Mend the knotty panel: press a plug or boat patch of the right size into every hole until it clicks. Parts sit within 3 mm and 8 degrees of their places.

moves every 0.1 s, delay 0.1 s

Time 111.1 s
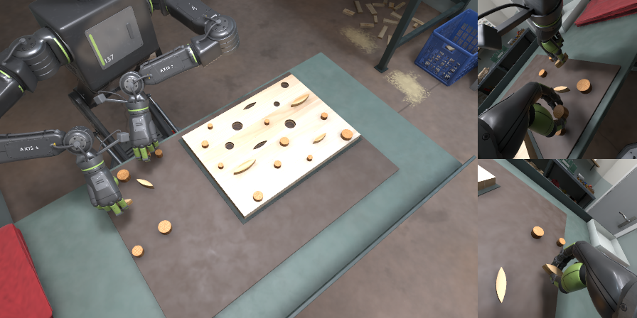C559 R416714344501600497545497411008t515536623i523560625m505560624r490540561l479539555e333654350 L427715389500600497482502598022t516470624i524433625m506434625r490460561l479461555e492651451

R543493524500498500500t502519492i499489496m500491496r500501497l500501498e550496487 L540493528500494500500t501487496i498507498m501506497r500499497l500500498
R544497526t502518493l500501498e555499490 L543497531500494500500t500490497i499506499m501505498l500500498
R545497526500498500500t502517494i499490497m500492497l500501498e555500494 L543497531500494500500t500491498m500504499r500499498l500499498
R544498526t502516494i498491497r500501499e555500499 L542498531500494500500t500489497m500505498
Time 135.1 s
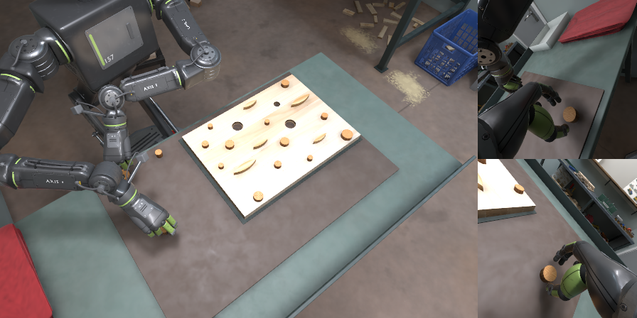C559 R445719328503600498584497446047t515516624i524578625m506578625r490540566l478539559e347661347 L407717372500600498502502600048t515485624i524422625m506422625r490460566l478461559e474672439

L499508501
hold
hold
L500499501
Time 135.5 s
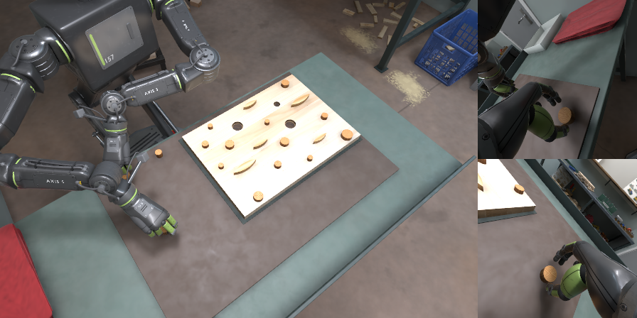C559 R445719328503600498584497446047t515516624i524578625m506578625r490540566l478539559e347661347 L407720372499600498505502600048t515485624i524422625m506422625r490460566l478461559e474673439

hold
hold
R501498502
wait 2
L500500502
L500504502
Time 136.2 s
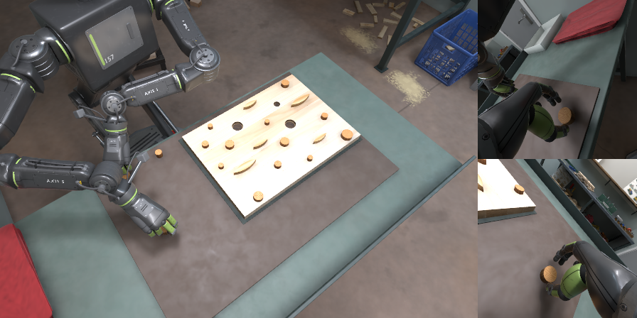C559 R445719329503600498584497446047t515516624i524578625m506578625r490540566l478539559e348661347 L407720372499600498505502600048t515485624i524422625m506422625r490460566l478461559e474673439

L500509502499501501500e500512504
L501511502e499517505
R500499502 L501510502t500499500e497515504
L500507501t500491499i500504500m500503500r500500499l501500500
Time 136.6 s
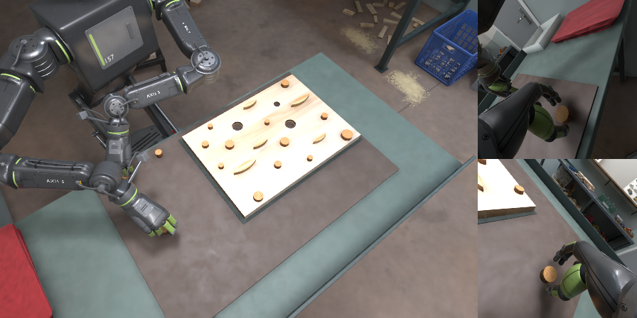C559 R445719329502600498584497446047t515516624i524578625m506578625r490540566l478539559e348660347 L407724372498600497505503600048t515485624i524422625m506422625r490460566l478461559e474679441

L499504501t500495500m500504500
L499502501t500496500i500505500m500504500
L500500501t500498500i500504500m500504500
Lt500497500i500504500m500504500
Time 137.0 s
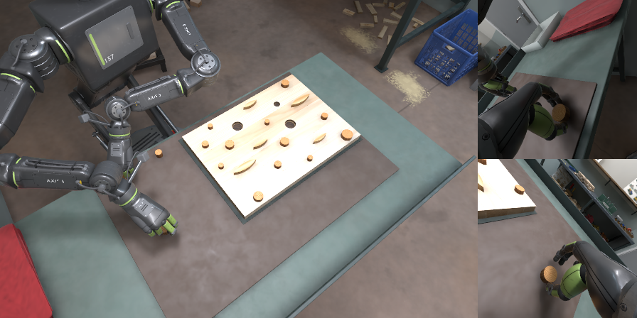C559 R445719329503600498584497446047t515516624i524578625m506578625r490540566l478539559e348660347 L407727372498600497505503600036t515478624i524428625m506426625r490460566l479461559e474680441

L501498502t500497500i500502500m500501500
L500493502t501482496i499509498m500508498r500499498l500500499
L500488501500499500500t503470490i498515496m499513495r500500497l500500497
L501480502500498500500t502473491r500500497l501500497
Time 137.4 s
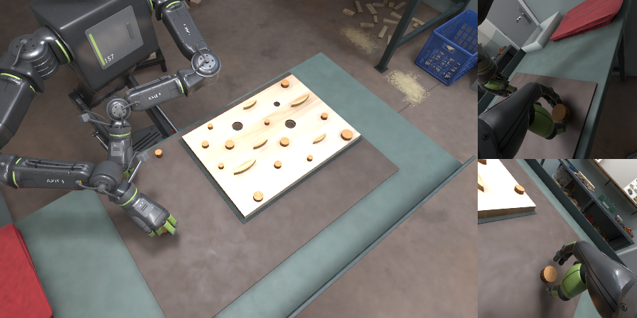C559 R445719329502600498584497446047t515516624i524578625m506578625r490540566l478539559e348660347 L407724372498600497505503600030t515474624i523429625m506429625r490460564l479461558e474679441

L504474504500497500500t502476492m500512496r500500497
L514474507500495500500t502480494i499513497m500511497r500500497l501499498
L525478510500494500500t501485496i499510498m500508498r500500497l500500498
L536486514500494500500t501489498i499507499m500506499r500500497l500500498
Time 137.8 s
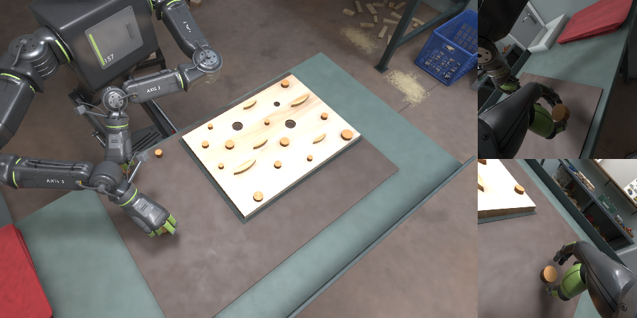C559 R445719329503600498584497446047t515516624i524578625m506578625r490540566l478539559e348660347 L413714374499600497498503600030t515475624i524429625m506429625r490460560l479461555e478675443

L545493518500494500500t500491498i499506499m500504499r500499497l500500498e531495524
L549497520500494500500t500492498i500505499l500499498
L549498519500494500500t500493498i500504499m500503499
L549498519501494500500t500493499r499499499l500499499
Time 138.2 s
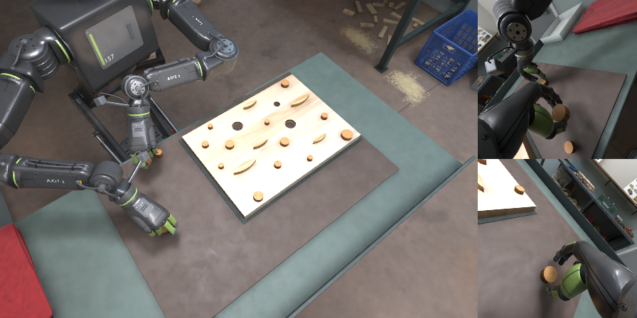C559 R445719329503600498584497446047t515516624i524578625m506578625r490540566l478539559e347660347 L431712381499600496490504599031t515476624i524430625m506429625r491459558l479460552e493674455

L549499519501494499500t501491498i499505499l500499499
L549499519500494499500t501488498i499506499m500505499r500499499e524495536
L549499519500494500500r500499499l500499499
L548498519501494500500i499507499r500499499
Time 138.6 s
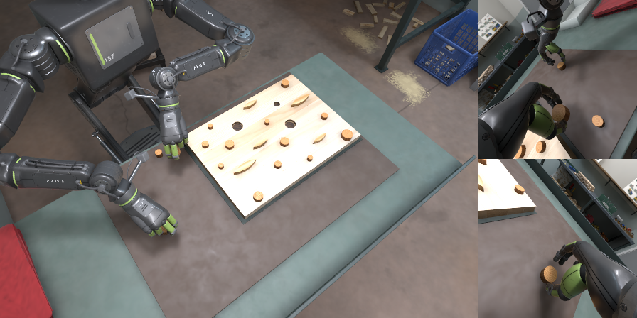C559 R445719329503600498584497446047t515516624i524578625m506578625r490540566l478539559e347660347 L453712388500600497481503598031t515476624i524430625m506429625r490458557l478459551e504672472

L549499519501494500500t501489498
L549499519500494500500t501491498i499505499m500504499
L549499519500494499500t501493498m500503499r500499500
L549499519500494500500t501494499i500503499m500502499l500500501e509493535
